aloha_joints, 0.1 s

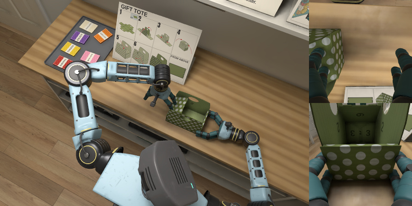R joints 24 41 -37 91 126 -64 3, 453 -66 833, -2 98 -17, 100 2 0, 104, tips 19 -59 131, 19 61 131, -19 60 132, -19 -59 132. L joints 114 45 -112 111 -76 80 154, 437 157 901, 0 0 -100, -3 100 0, 112, tips 19 66 131, 19 -68 130, -19 -68 130, -19 66 131. Torso joints 604. Base. Camera -18 -29 1929, 38 18 -91, 45 -89 1
[1.984, 0.780, -1.948, 1.939, -1.327, 1.396, 2.680, 1.00, 0.019, 0.066, 0.131, 0.019, -0.068, 0.130, -0.019, -0.068, 0.130, -0.019, 0.066, 0.131, 0.411, 0.719, -0.641, 1.583, 2.201, -1.121, 0.049, 0.93, 0.019, -0.059, 0.131, 0.019, 0.061, 0.131, -0.019, 0.060, 0.132, -0.019, -0.059, 0.132, 0.604, 0.000, 0.000, 0.000]

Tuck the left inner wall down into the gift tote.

[1.950, 0.769, -1.967, 1.940, -1.362, 1.361, 2.691, 0.99, 0.019, 0.065, 0.131, 0.019, -0.067, 0.131, -0.019, -0.069, 0.130, -0.019, 0.066, 0.131, 0.413, 0.717, -0.643, 1.580, 2.200, -1.123, 0.049, 0.79, 0.019, -0.031, 0.134, 0.019, 0.018, 0.133, -0.019, 0.016, 0.132, -0.019, -0.016, 0.132, 0.603, 0.000, 0.000, 0.000]
